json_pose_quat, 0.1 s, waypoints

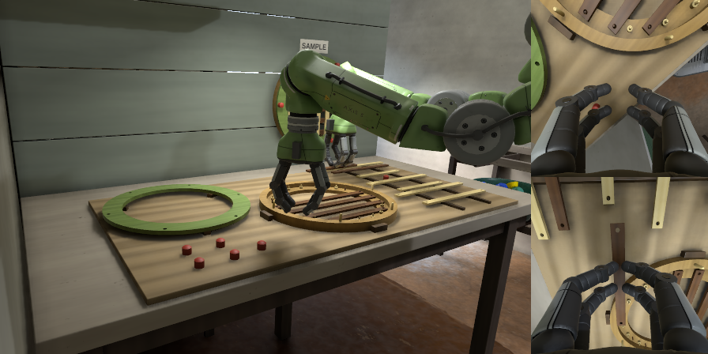R 485 -484 84, 0 0 -100, -58 81 0, 3, tips 18 -8 144, 18 11 145, -18 11 145, -18 -11 145. L 612 -39 91, 0 0 -100, -97 25 0, 24, tips 18 20 147, 18 -20 146, -18 -19 146, -18 20 146. Base. Camera 636 739 350, 6 -97 -25, -100 -7 3
{"right": {"position": [0.485, -0.484, 0.084], "rotation": [0.001, 0.307, -0.952, 0.002], "gripper": 0.003, "thumb": [0.018, -0.008, 0.144], "index": [0.018, 0.011, 0.145], "middle": [-0.018, 0.011, 0.145], "ring": [-0.018, -0.011, 0.145]}, "left": {"position": [0.612, -0.039, 0.091], "rotation": [0.000, -0.611, 0.791, 0.000], "gripper": 0.024, "thumb": [0.018, 0.020, 0.147], "index": [0.018, -0.020, 0.146], "middle": [-0.018, -0.019, 0.146], "ring": [-0.018, 0.020, 0.146]}, "base": [0.000, 0.000, 0.000]}

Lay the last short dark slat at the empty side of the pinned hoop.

{"right": {"position": [0.551, -0.408, 0.083], "rotation": [0.003, 0.308, -0.951, 0.001], "gripper": 0.001, "thumb": [0.018, 0.001, 0.140], "index": [0.018, -0.007, 0.136], "middle": [-0.018, -0.009, 0.135], "ring": [-0.018, 0.009, 0.135]}, "left": {"rotation": [0.002, -0.611, 0.791, 0.000]}}
